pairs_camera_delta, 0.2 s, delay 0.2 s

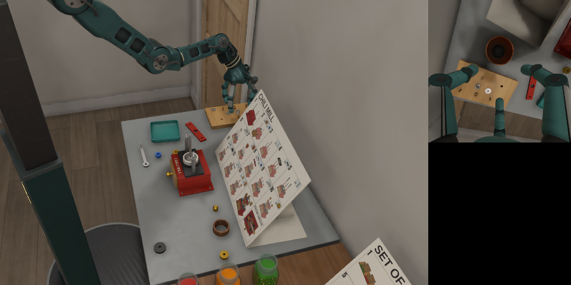R 83 -145 1517, 0 88 48, -99 7 -14, 88, tips 0 -52 152, 45 26 153, -45 26 152. Base. Camera 1025, 3 -74 -67

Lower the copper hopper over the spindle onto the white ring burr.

position x=+26 y=+59 z=-9 rotation rx=+12.4 ry=+8.8 rz=+7.7 grip=+1 thumb thumb_x=+0 thumb_y=+0 thumb_z=+0 index index_x=+0 index_y=+0 index_z=+0 middle middle_x=+0 middle_y=+0 middle_z=+0 | base forward=+0 left=+0 turn_left=+0.0
